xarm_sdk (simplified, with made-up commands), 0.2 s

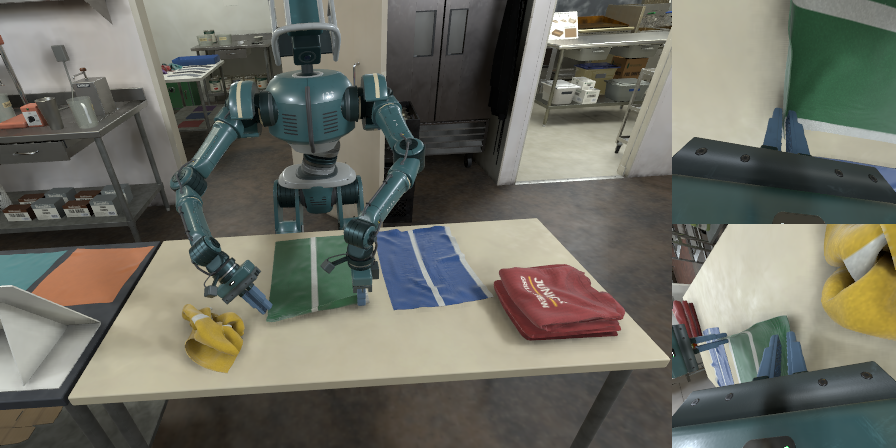R 603 -135 829, 24 64 -73, 10 -77 -63, 10. L 587 117 822, 0 1 -100, -100 0 0, 7. Base. Camera 1323 58 1524, -85 0 -53, 3 100 -5
right.set_servo_cartesian([602.7, -135.3, 828.9, -139.1, -14.4, -5.0])
right.set_gripper_position(76)
left.set_servo_cartesian([587.2, 117.3, 822.1, 179.7, 0.3, -90.1])
left.set_gripper_position(57)
base.move(0.0, 0.0, 0.0)

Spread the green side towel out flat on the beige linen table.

right.set_servo_cartesian([603.5, -136.4, 824.2, -139.1, -14.4, -5.0])
right.set_gripper_position(127)
left.set_servo_cartesian([591.2, 116.4, 818.4, 179.9, 0.3, -90.1])
left.set_gripper_position(179)
base.move(-0.2, 0.0, 0.0)
